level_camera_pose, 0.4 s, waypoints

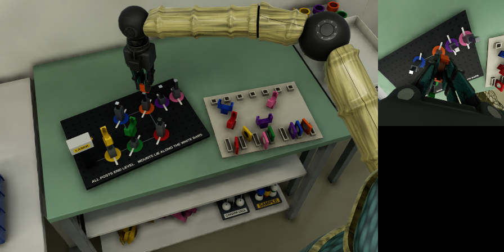R -150 892 811, 1 100 0, 96 -1 -28, 16. Camera 1849, -1 81 58, 100 1 0
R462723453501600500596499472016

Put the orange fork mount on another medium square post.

R460725453500600500595500469012
